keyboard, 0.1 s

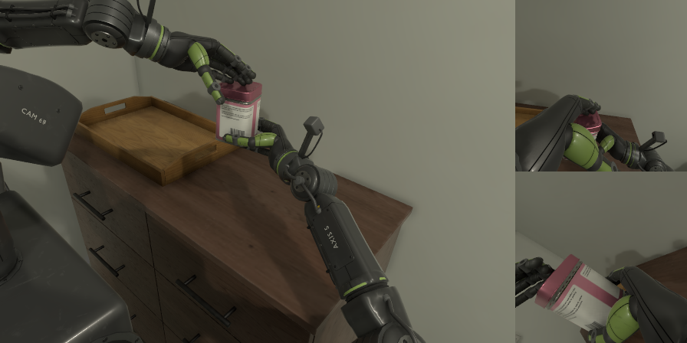R -27 318 681, -93 -8 36, 36 4 93, 68, tips 8 6 124, 19 88 125, 3 89 125, -13 46 116, -26 53 107. L -31 205 615, 72 64 -27, -40 7 -91, 96, tips 15 13 123, 21 -106 124, 5 -107 125, -8 -110 120, -25 -107 100. Camera 1338, 2 53 85, 100 -5 0

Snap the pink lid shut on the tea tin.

R> f1 x15 L> a1 r2 ring -1 2 0 little -1 1 0
